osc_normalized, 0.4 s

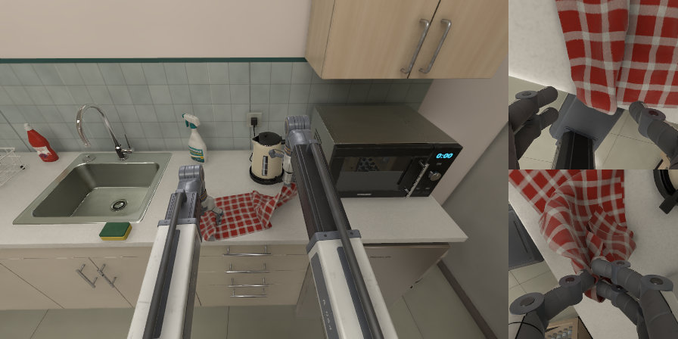R 673 -13 198, 9 1 -100, 98 -18 9, 0, tips 0 -7 144, 12 7 145, -12 6 146. L 527 273 71, 0 -5 -100, 44 -90 5, 70, tips 0 45 145, 12 -43 147, -12 -43 147. Camera 46 14 763, 76 13 -63, 16 -99 0

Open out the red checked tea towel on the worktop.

[0.000, 0.000, 0.000, 0.000, 0.000, 0.000, 1.00, 0.000, 0.000, 0.000, 0.000, 0.000, 0.000, 0.000, 0.000, 0.000, 0.023, -0.039, -0.220, 0.075, 0.007, 0.048, -0.16, 0.000, 0.000, 0.000, 0.000, 0.000, 0.000, 0.000, 0.000, 0.000]
